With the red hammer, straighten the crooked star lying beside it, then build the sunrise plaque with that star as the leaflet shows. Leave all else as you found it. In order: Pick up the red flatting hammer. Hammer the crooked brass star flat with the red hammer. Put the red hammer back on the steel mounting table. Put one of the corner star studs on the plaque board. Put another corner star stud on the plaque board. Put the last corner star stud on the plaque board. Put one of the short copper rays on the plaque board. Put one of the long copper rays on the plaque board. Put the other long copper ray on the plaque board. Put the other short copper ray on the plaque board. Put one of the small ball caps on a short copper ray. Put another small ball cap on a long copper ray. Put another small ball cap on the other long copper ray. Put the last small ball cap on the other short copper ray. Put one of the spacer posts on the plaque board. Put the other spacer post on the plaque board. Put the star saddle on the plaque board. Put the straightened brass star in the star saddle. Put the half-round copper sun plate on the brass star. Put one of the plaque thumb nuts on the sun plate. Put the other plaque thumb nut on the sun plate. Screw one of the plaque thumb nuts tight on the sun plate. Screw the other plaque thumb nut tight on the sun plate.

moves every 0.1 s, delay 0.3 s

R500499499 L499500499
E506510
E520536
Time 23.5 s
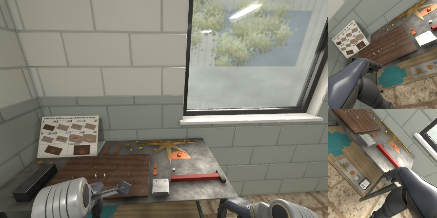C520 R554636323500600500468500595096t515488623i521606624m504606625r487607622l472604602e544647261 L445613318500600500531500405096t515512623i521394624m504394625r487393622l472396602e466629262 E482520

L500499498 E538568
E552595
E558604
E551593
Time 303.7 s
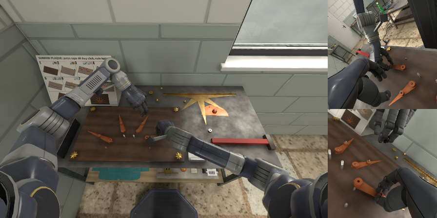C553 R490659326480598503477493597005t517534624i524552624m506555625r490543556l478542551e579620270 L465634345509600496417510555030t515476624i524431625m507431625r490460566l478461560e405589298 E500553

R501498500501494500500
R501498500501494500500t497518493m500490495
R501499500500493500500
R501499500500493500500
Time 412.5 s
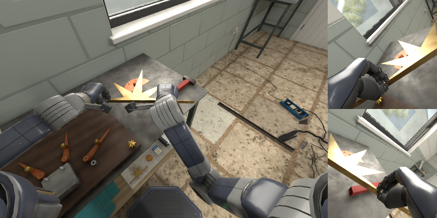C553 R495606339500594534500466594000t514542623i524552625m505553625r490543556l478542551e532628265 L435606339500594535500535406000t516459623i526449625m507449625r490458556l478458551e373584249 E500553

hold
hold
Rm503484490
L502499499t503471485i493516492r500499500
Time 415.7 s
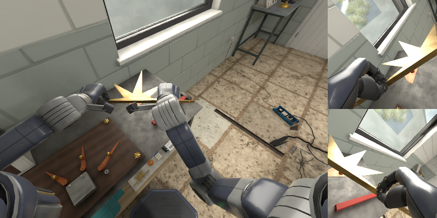C553 R495606339500594534500466594000t515542623i524552625m505553625r490543556l478542551e532628265 L435607339500594534500534406000t514459623i520448625m505449625r490457556l478458551e373584250 E500553

Rm502483489 L501498499 B497497515
Rm500486492 B493494531
Rm498488493 Lt504472486 B490491547
Rm500486492 B487489559
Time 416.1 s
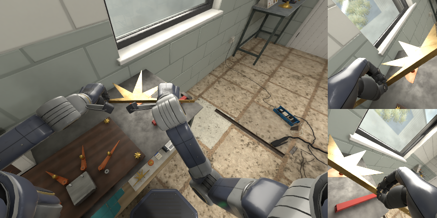C553 R495606339500594534500466594000t516542623i524552625m507553625r490543556l478542551e532628264 L435607339500594534500534406000t514459623i520449625m505449625r490457556l478458551e373583250 E500553

Rm503483489 B486487566
B485487568
B486487566
Rt503529486i494479489m500486492 B487488560
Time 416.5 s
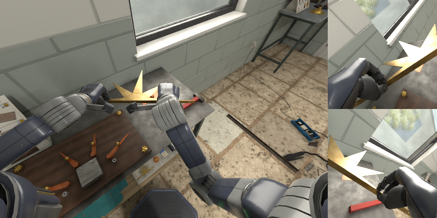C553 R495606338500594534500466594000t514542623i524552625m502552625r490543556l478542551e532628265 L435607339500594534500534406000t514459623i520449625m505449625r490457556l478458551e373583250 E500553

B489490549
B492494535
B496497519
Rm500485491 B498499510
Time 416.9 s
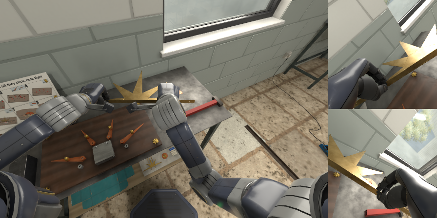C553 R495606339500594534500466594000t515542623i524552625m505553625r490543556l478542551e532628265 L435607339500594534500534406000t514459623i520448625m505449625r490457556l478458551e373584251 E500553

Lt503472486m499518488 B496499516
Rm499486492 B491497531
Rm497490494 B486495547
Rm496491495 B483494558
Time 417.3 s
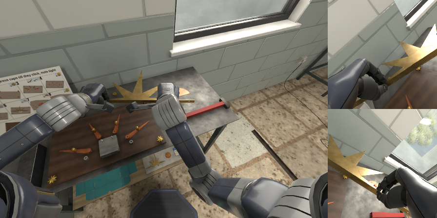C553 R495606339500594534500466594000t515542624i524552625m508553625r490543556l478542551e532628264 L435607339500594533500533406000t514459623i520449625m506449625r490457556l478458551e373583250 E500553

B481494565
Rt503528486m498487492 B480494567
Rm499485491 B481494565
Rm501483490 B484494557
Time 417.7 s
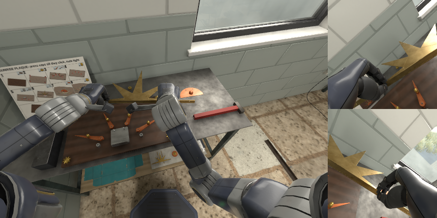C553 R495606338500594534500466594000t514542624i524552625m506553625r490543556l478542551e532628265 L435606339500594534500534406000t514459623i520449625m506449625r490457556l478458551e373583250 E500553

Rm502482488 B487495546
Rm499487492 B491497531
B496499515
Rm498489493
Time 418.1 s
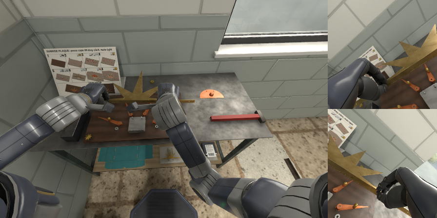C553 R495606339500594534500466594000t515542624i524552625m507553625r490543556l478542551e532628265 L435607339500594534500534406000t514459623i520449625m506449625r490457556l478458551e373584251 E500553

Rm496490495 Lt502473486
hold
Rm497488493
Rt504528486m499486491
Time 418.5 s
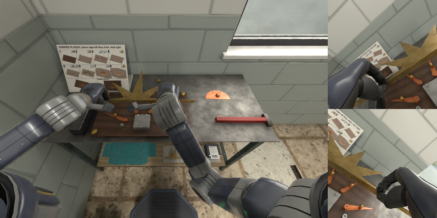C553 R495606339500594534500466594000t515542624i524552625m508553625r490543556l478542551e532628265 L435607339500594534500534406000t514459623i520449625m506449625r490457556l478458551e373584250 E500553

hold
Rm500485491
Rm501483490
hold
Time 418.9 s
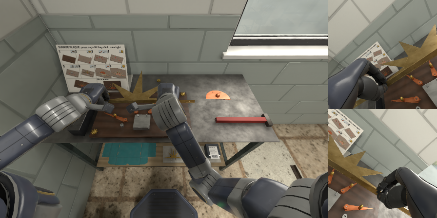C553 R495606339500594534500466594000t514542624i524552625m504553625r490543556l478542551e532628265 L435607339500594534500534406000t513459623i520449625m506449625r490457556l478458551e373584250 E500553

R501499498m499486492
R499505499 L500505498
R498514500i494478488m498488493 L498514499
R498524500m496490494 L498524499
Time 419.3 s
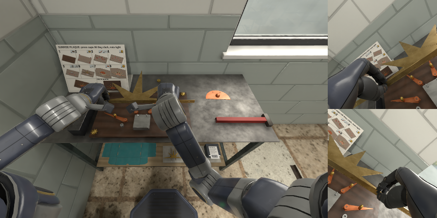C553 R495606339500594534500466594000t515542624i524552625m507553625r490543556l478542551e532628265 L435607339500594534500534406000t513459623i520449625m506449625r490457556l478458551e373583250 E500553

R499532499 L500532499
R500536498m497488493 L501536499e509520488
R501537498m499486491 L501536499e509518488
R501537499 L501536498e510519487
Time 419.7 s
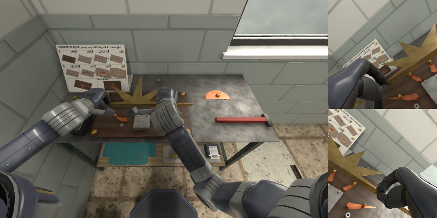C553 R494616339500594534500466594000t515542624i524552625m506553625r490543556l478542551e536630259 L434617339500594534501534406000t513459623i520449625m506449625r490457556l478458551e375590245 E500553

R502537499m500485491 L501537498e511518488
R502536499m502482489 L501536499
R501535499 L500535499
R501530499m501484490 L500530499
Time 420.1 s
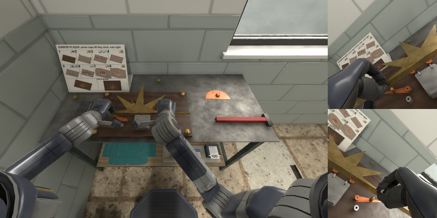C553 R493633339500594534500466594000t514542624i524552625m503553625r490543556l478542551e543633250 L434634339500594534500534406000t513459623i520449625m506449625r490457556l478458551e379598240 E500553

R501523498m500485491 L501522499
R501512498 L501512498
R501504499
R501499499m500484490
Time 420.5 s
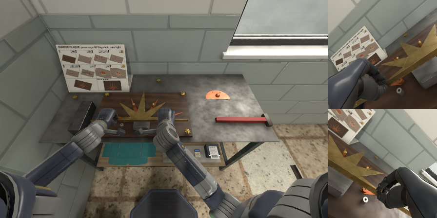C553 R493647339500594534500466594000t515542624i524552625m505553625r490543556l478542551e547633244 L434647339500594534501534406000t513459623i520449625m506449625r490457556l478458551e384605236 E500553

Lt501473487m498519488
hold
Rm498487492
Rm498488493
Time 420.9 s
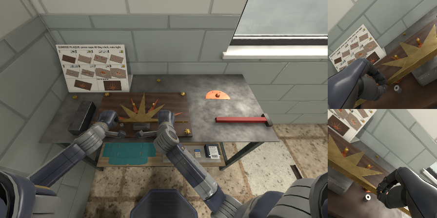C553 R494648339500594534500466594000t515542624i524552625m507553625r490543556l478542551e547634244 L434649339500594534501534406000t513459623i520449625m506449625r490457556l478458551e385605235 E500553

L500498500
Rm497490494
hold
hold
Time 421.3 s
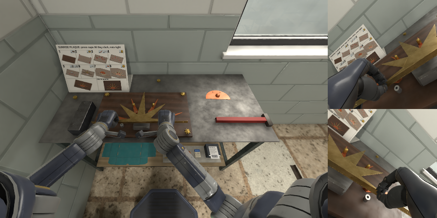C553 R494648339500594534500466594000t515542624i524552625m509553625r490543556l478542551e547634244 L434648339500594534501534406000t513460623i520449625m506449625r490457556l478458551e385605235 E500553

R502501499502499500500 L501500498502499501500
R502503499504499501500 L502502498504499501500
R502506498505500501500 L502503498505500501500
R502506498504500501500m497489493 L502504498504500501500
R501506498 L501505498
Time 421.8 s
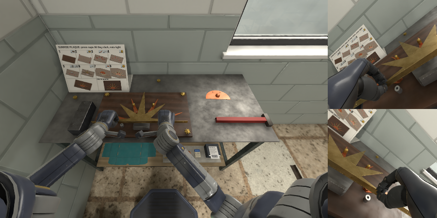C553 R494648339500594535499465594000t515542624i524552625m509553625r490543556l478542551e548634242 L434649339499594535501535406000t513460623i520449625m506449625r490457556l478458551e386607233 E500553

R501505499501499500500 L501505499501500500500i500515493m498519487
R501504499 L501504499
R501503499 L501503499i500516492
R501503499 L500503499i502518491e498498502
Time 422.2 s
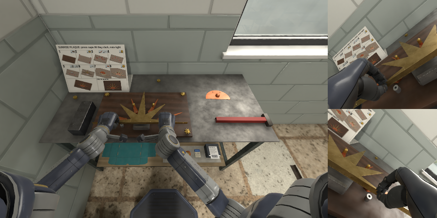C553 R494651339499592539500461592000t515542624i524552625m509553625r490543556l478542551e549634241 L434651339498592539501539408000t513460623i520449625m506449625r490457556l478458551e389610231 E500553

R501504498 L501503499i500516492e496496504
R501505498 L501505499i498508497e497497504
R501506499 L501506499i498509496e498499503
R501507499 L501506499
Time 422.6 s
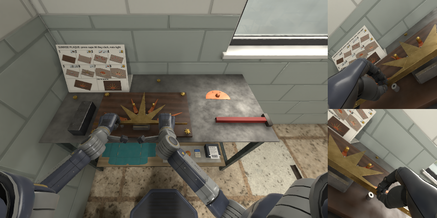C553 R494653339499592539499461592000t515542624i524552625m509553625r490543556l478542551e550634240 L434653339498592540501540408000t513460623i524450625m506449625r490457556l478458551e389609231 E500553

R501507499t505528486m496488494 L501506499
R501505499 L501505498
R501504498m497487493 L501504498
R501502498m498485491 L500502499
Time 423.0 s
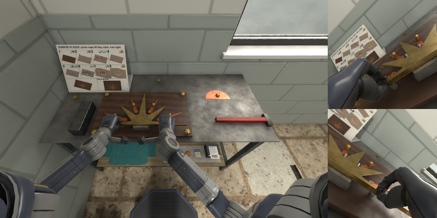C553 R494657339499592539499461592000t515542624i524552625m509553625r490543556l478542551e550634239 L434656339498592540501540408000t513460623i524449625m506449625r490457556l478458551e389610231 E500553

hold
Rm496488493
hold
Ri494479489m497487492
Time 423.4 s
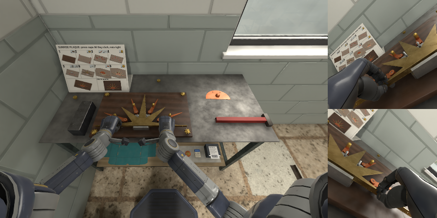C553 R494658339499592540499460592000t516542624i524552625m509553625r490543556l478542551e550634239 L434658339498592540501540408000t513460623i524449625m506449625r490457556l478458551e390610231 E500553

Rm501484489 Lt502473487i497510495
R501500499t504521490i496484492m503486491 L501499499t502479491i498508496m499515490
Rt501508498i498494498m502495498 Lt500493498i499503499m500505497
Rt500499500i501501500m500501500 Lt500501500i500499500m500499500
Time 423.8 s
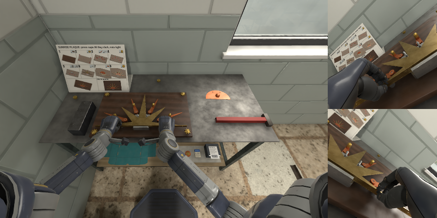C553 R494658339499592539499461592000t515542624i524552625m502553625r490543556l478542551e550634239 L434658339499592540501540408000t513460623i524449625m506449625r490457556l478458551e390610231 E500553

Rt501498500i504502500m500502500 Lt500502500i500498500m500498500
Rt500497500i501503500m499503500 Lt500503500i500497500m500497500
Rt500496500i500504500m499504500 Lt500504500i500496500m500497500
Rt500490500i500510500m501509500r500500503l501498503 Lt500510500i500490500m500490499r500502503l500501501
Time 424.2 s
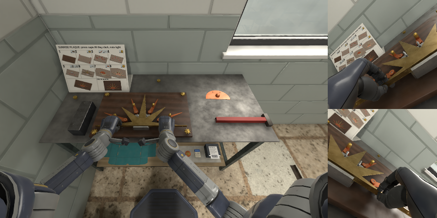C553 R494658339499592540499460592000t515540624i523554626m503554625r490543556l478542551e550634239 L434658339498592540501540408000t514461624i524447625m506447626r490457556l478458551e390611231 E500553

Rt500492500i500508500m502507500r500499504l500499503 Lt501507500r500503504l501502506
Rr500498507l501498506 Lm500494500r500502506
Ri500501500m503501500r500499504l500499504 Ll500501503
Rr499500503 Ll500500502
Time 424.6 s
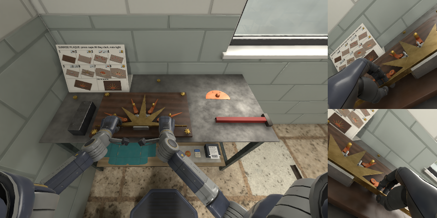C553 R494659339499592540499460592013t515533624i524561626m503561625r490542558l478541552e550634239 L434658339498592540501540408013t514468624i524440625m506440625r490458558l478459552e390611231 E500553

Rr500500502l500500502 Lt501500501r500500502l500500502
Rr500500502 Lr500500502
Rr500500502l501500502 Lr500500502l500500502
Lr500500502
